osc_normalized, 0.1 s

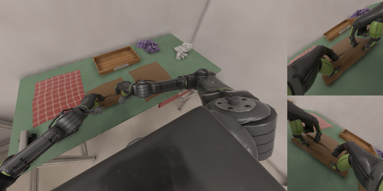R 431 -55 885, 18 29 -94, 94 23 26, 21, tips 15 29 124, 24 65 125, 6 66 125, -10 40 66, -21 39 60. L 434 63 882, 18 -28 -94, -94 23 -25, 22, tips 15 -28 125, 24 -65 125, 6 -65 125, -9 -40 65, -21 -39 59. Base. Head -28 58. Camera 82 -32 1388, 47 -25 -85, -47 -88 0

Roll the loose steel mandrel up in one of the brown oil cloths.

[0.008, -0.002, 0.000, 0.004, 0.070, -0.001, 0.54, 0.000, 0.000, 0.000, 0.000, 0.000, 0.000, 0.000, 0.000, 0.000, 0.000, 0.000, 0.000, 0.000, 0.000, 0.000, 0.010, 0.003, 0.001, -0.001, 0.062, 0.000, 0.54, 0.000, 0.000, 0.000, 0.000, 0.000, 0.000, 0.000, 0.000, 0.000, 0.000, 0.000, 0.000, 0.000, 0.000, 0.000, 0.000, 0.000, 0.000, 0.000, 0.000]
